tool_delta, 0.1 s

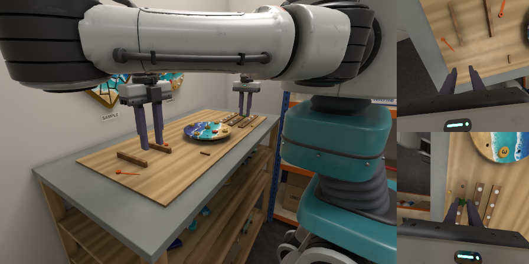R 237 266 983, -1 100 0, -84 -1 55, 26. L -136 213 499, 0 100 0, 68 0 73, 37. Base. Camera 334, -1 35 94, 100 2 0

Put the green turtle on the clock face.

R538516481500500500475 L500500500 B500500500
